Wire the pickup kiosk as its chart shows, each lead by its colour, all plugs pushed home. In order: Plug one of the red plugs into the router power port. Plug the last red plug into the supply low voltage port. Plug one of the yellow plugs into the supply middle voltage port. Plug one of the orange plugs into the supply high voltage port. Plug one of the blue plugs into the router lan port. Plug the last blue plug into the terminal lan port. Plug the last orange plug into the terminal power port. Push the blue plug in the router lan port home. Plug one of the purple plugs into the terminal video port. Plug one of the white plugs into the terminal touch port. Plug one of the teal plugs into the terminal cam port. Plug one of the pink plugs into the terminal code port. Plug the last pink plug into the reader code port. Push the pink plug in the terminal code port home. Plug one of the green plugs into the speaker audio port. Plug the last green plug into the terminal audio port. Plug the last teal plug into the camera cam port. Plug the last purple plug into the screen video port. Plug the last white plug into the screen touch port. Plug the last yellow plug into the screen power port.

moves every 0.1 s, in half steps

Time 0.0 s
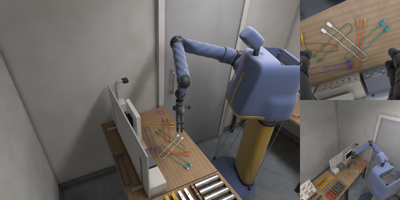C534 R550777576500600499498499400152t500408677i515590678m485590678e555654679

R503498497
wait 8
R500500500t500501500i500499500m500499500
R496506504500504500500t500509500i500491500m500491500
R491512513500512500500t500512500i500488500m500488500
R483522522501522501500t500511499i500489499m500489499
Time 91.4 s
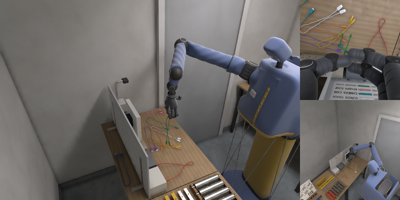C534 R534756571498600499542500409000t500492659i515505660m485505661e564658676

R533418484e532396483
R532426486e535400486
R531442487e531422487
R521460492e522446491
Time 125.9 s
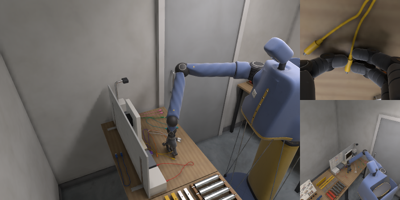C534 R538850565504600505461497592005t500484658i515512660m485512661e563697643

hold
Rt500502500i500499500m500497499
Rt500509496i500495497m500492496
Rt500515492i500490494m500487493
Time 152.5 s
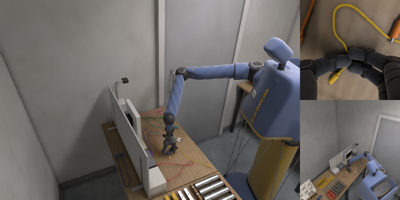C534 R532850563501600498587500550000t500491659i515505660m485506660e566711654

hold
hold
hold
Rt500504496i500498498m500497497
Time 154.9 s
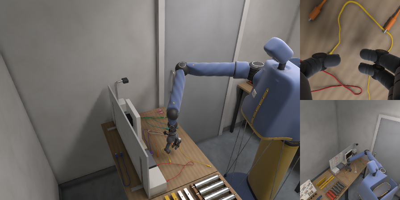C534 R537835558502600497571501571034t500471659i515527660m485528660e565700654

R522480479500474497500
R512488487499486499500
R505494494
R503496497500500500500
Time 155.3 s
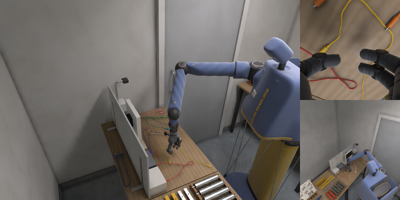C534 R540833555504600496561501579034t500471659i515527660m485528660e564698652

hold
hold
hold
hold
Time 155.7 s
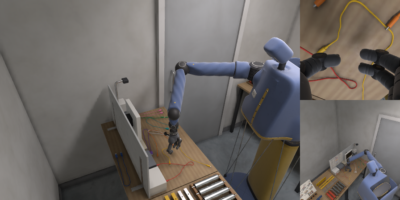C534 R540832555503600496561501579034t500471659i515527660m485528660e564698652

hold
hold
hold
hold
hold
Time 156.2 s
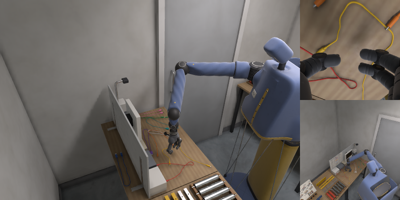C534 R540832555503600496561501579034t500471659i515527660m485528660e564698652

R494498483500504500500t500506500i500496500m500496500
R484498467501512499500t500507500i500495500m500495500
R481498458501532499500i500495500m500495500
R483498460501552499500t500499500i500499500m500499500
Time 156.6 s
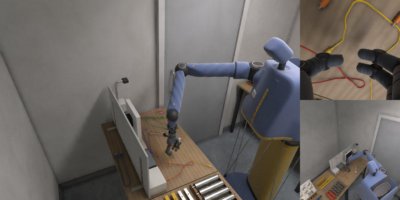C534 R538832550504600496567500574025t500477659i515524660m485524660e563700647

R486500465503562500500t500500499i500498499m500498499
R486498468501566499500t500498500i500499500m500499500
R486498468501562499500t500502499i500497499m500497499
R487498469501554499500t500502500i500499500m500498500
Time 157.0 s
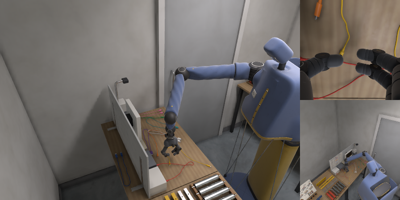C534 R534833543504600496595498532023t500476658i515521660m485522660e563706642

R489496474501540499500t500503499i500499499m500498499
R494498480500524500500t500501501i500500501m500500501e498508482
R497498489500512500500t500501500i500499500m500499500
Rt500500501i500500501m500500501
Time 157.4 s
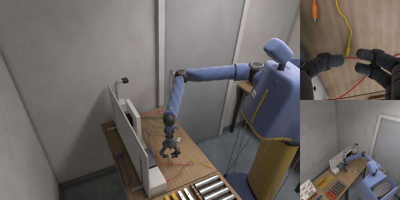C534 R532833538504600495599496511019t500478658i515520660m485520660e563708638

hold
hold
R503510497
R501522496
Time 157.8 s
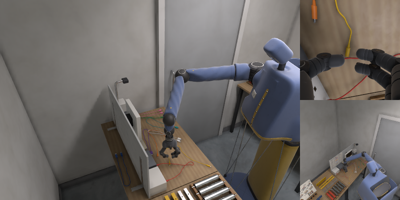C534 R531833538504600495599496511020t500478659i515521660m485520660e563708638

R501540493500500503500
R500554494
R501560496
R501554496
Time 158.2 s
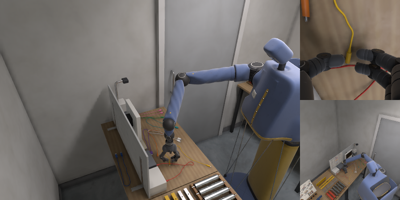C534 R531843538503600495599497511020t500478659i515521660m485520660e563716635

R500536497
R503522497
hold
R504502498t500499500
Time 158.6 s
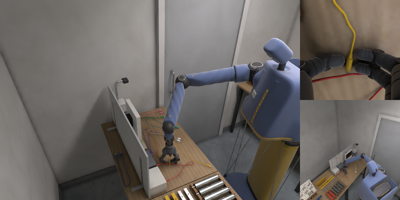C534 R531850537503600495599497511019t500479658i515520660m485520660e564719634

hold
hold
R501500501t500504501i500497501m500495500
Ri500496501
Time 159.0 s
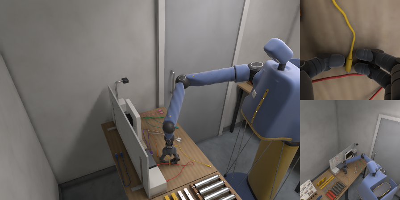C534 R531850537503600495599498511016t500480658i515519660m485518661e564719634

Rt500504501i500496501m500494500
R503502500t500503500i500495500m500494499
Rt500503500i500495500m500494499
Rt500503501m500495500
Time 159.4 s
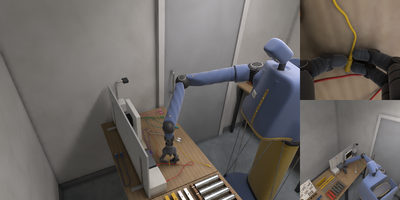C534 R531850538503600495599498511006t500484658i515513659m485512660e564719635

Rt500498501i500496501m500501500
Ri500496501m500501500
Rt500498500i500495500
Ri500495500
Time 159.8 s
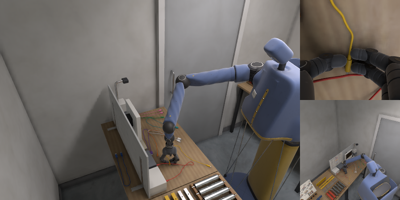C534 R531850538503600495599498511006t500482658i515509660m485512660e564719635

hold
Rt500504499i500499499m500497498
Rt500510496i500494497m500492496
hold
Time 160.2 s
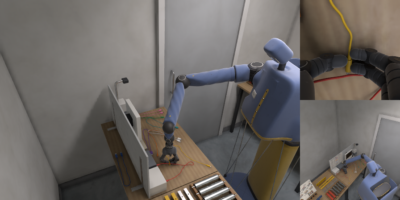C534 R531850538503600495599498511003t500484658i515509659m485511659e564719635

Rt500507497i500495498m500494498
Rt500504499i500497499m500496499
Rt500502499i500498500m500498499
Rm500497499
hold
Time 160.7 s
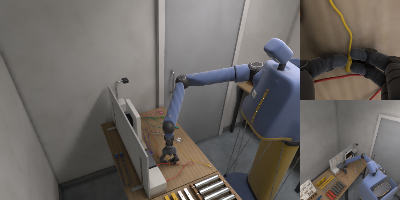C534 R531850538503600495599498511004t500484658i515509659m485511660e564719635

hold
Rt500503499m500498499
R503504500t500501499i500502500m500501499
Rt500498501i500507501m500505500
Rt500496501i500510501m500507500
Rt500495502i500510502m500507501
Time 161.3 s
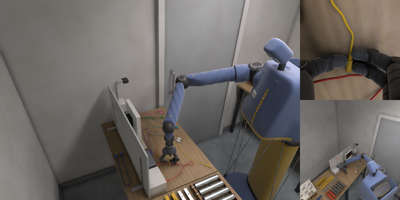C534 R531850538503600495599498511007t500484657i515511659m485514660e564719635

Rt500495502i500509502m500504500
Rt500495502i500508502
Rt500495502
Ri500506503
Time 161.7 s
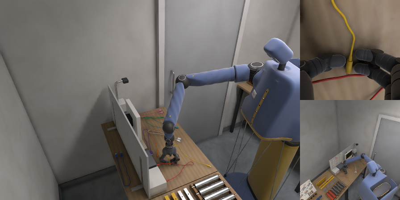C534 R531850538503600495599498511016t500480657i515519658m485519660e564719635

Rt500496503
Rt500502502i500500502m500496500
Rt500504502i500497502
Rt500504501m500495500
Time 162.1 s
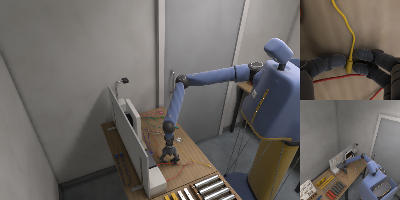C534 R531850538503600495599498511014t500481658i515519659m485517660e564719635

Rt500504501i500496501m500495501
Ri500496500m500496500
Rt500503501i500496501m500495500
Rt500498501i500496501m500501500
